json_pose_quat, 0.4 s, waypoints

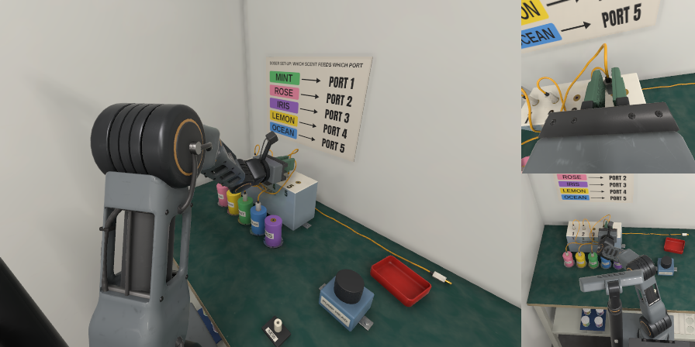R 565 253 219, 99 1 -11, 1 -100 0, 15. Base. Camera 94 -205 530, 55 69 -47, 78 -63 -2
{"arm": {"position": [0.565, 0.253, 0.219], "rotation": [0.004, -0.746, -0.002, -0.666], "gripper": 0.015}, "base": [0.000, 0.000, 0.000]}

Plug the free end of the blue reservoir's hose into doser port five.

{"arm": {"position": [0.583, 0.231, 0.201], "rotation": [0.003, -0.746, -0.001, -0.666], "gripper": 0.000}, "base": [0.000, 0.000, 0.001]}
